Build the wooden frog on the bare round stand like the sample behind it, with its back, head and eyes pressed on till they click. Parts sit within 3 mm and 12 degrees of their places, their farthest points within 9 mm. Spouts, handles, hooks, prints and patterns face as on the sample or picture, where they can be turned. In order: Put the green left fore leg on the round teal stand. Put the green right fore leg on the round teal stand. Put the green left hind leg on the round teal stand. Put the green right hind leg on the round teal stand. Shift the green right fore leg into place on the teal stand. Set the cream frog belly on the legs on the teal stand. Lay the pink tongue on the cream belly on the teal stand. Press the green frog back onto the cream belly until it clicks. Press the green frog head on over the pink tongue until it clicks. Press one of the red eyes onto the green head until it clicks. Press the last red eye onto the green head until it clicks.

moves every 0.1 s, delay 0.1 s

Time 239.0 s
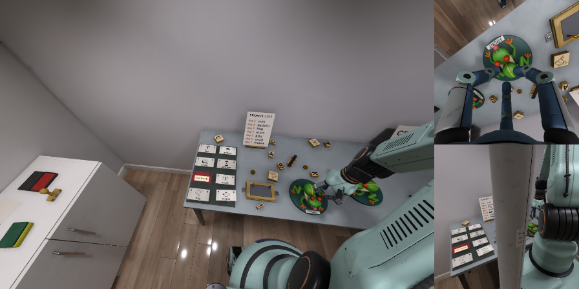C552 R612652304500600500461500592028t500478647i519511647m481511647e579516270

done
